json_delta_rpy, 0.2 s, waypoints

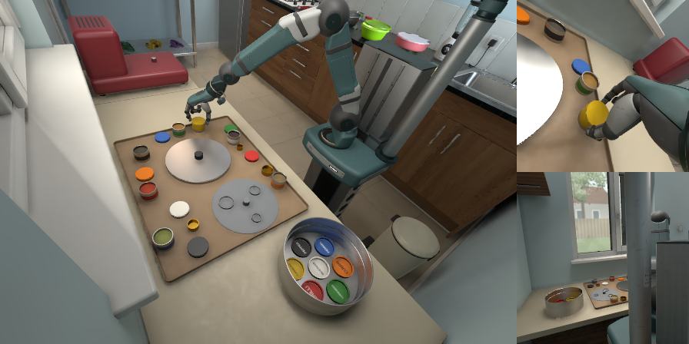R 506 -341 51, 2 0 -100, 77 -64 1, 35, tips 15 12 124, 15 79 125, 6 45 63. Base. Camera 815 434 626, -46 -53 -71, -83 54 14

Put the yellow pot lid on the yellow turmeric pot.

{"arm": {"position": {"x": 0.0, "y": 0.0, "z": 5.3}, "grip": 0.42, "thumb": {"thumb_x": 0.0, "thumb_y": -4.4, "thumb_z": 0.0}, "index": {"index_x": 0.0, "index_y": 5.6, "index_z": 0.0}, "middle": {"middle_x": 0.0, "middle_y": -0.5, "middle_z": 1.5}}, "base": {"forward": -0.1, "left": 0.0, "turn_left": 0.0}}
